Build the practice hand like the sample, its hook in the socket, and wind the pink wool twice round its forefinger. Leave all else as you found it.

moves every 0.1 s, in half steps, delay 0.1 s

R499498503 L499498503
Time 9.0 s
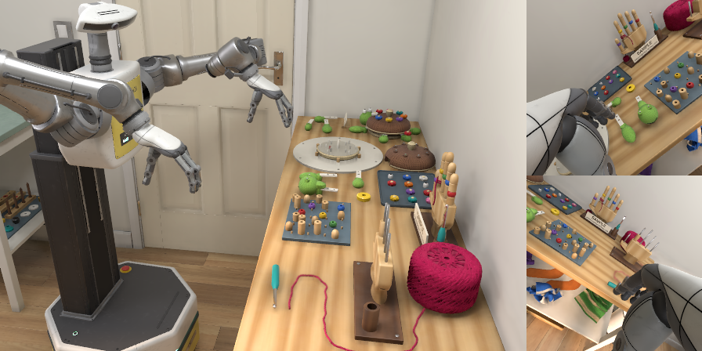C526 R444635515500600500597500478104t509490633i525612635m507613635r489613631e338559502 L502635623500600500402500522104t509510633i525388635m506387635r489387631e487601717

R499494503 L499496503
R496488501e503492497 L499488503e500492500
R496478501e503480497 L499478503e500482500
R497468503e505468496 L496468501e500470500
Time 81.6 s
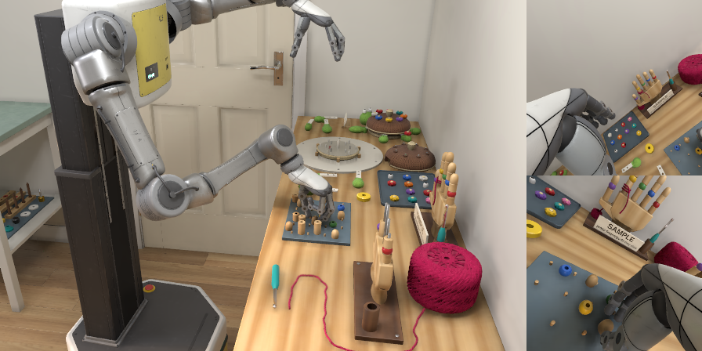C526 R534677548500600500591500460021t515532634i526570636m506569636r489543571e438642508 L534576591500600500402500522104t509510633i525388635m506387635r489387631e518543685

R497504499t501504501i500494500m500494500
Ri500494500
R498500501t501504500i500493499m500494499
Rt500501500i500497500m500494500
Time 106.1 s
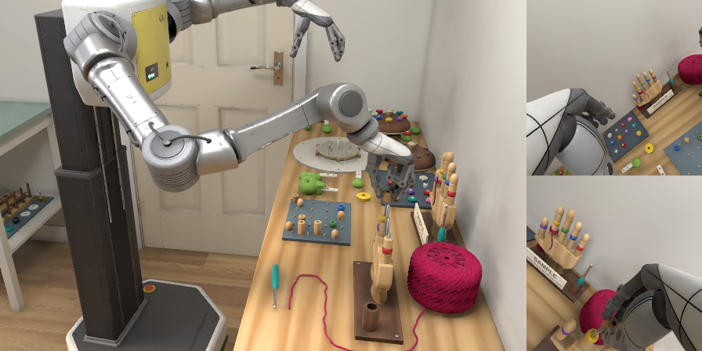C526 R564627485503600500600497502010t516535634i526560635m507564636r489547560e453600469 L534576591500600500402500522104t509510633i525388635m506387635r489387631e518543685

Rt500514496
R499498503t500514496
R500500504t500514496
R500502506497500499500t500514496
R500504504t500514496
R499506503t500514496
R498506501t500514496
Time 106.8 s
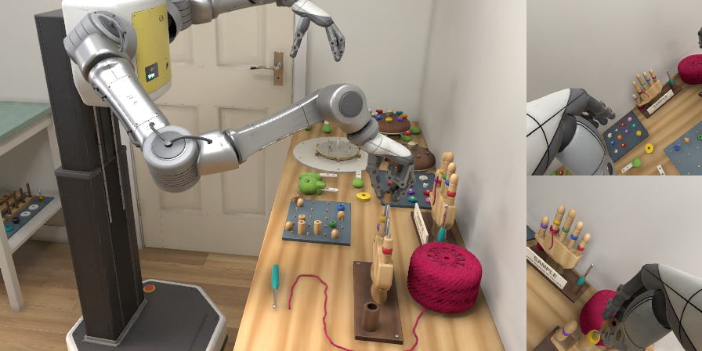C526 R564628486503600499600497502010t516535634i526560635m507564636r489547560e453600470 L534576591500600500402500522104t509510633i525388635m506387635r489387631e518543685

R498506501t500514496
R498504501t500514496
R498504501t500514496
Rt500514496
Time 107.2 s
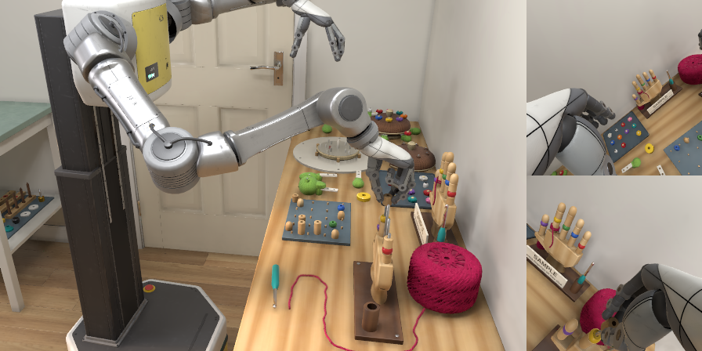C526 R565629486503600499600497502010t516535634i526560635m507564636r489547560e453601470 L534576591500600500402500522104t509510633i525388635m506387635r489387631e518543685

Rt500514495
Rt499514495
Rt499514496
Rt499514496
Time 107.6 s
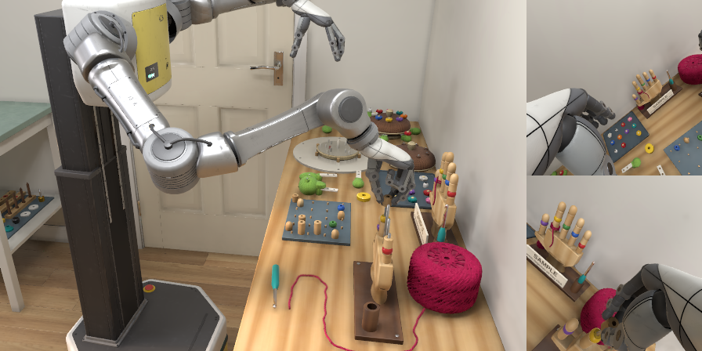C526 R565630486503600499600497502010t516536634i526560635m507564636r489547560e453601470 L534576591500600500402500522104t509510633i525388635m506387635r489387631e518543685

Rt499514496
Rt499514496i498495498
Rt499514496
Rt499514496
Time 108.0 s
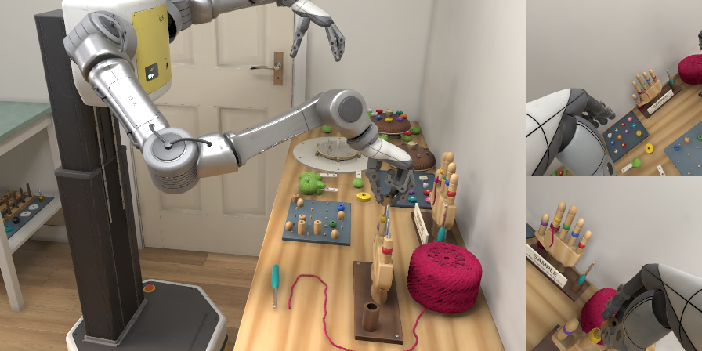C526 R565630486503600499600497502010t516535634i526560635m507563636r489547560e453601470 L534576591500600500402500522104t509510633i525388635m506387635r489387631e518543685

Rt499515495
Rt499510497i500497499m500493497
Rt499510497
R496504501t499510497
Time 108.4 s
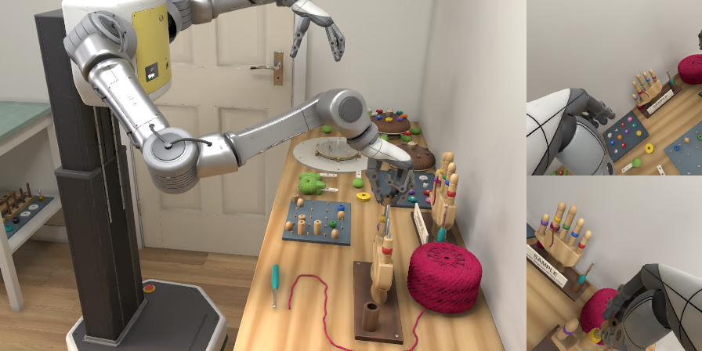C526 R565630486503600499600497502011t516535634i526561635m507563636r489547560e453601470 L534576591500600500402500522104t509510633i525388635m506387635r489387631e518543685

R496516501t499510497i499497499
R498526501t499511497
R498526501t499511497m499493497
R498520501t499505499i500498500m499497499
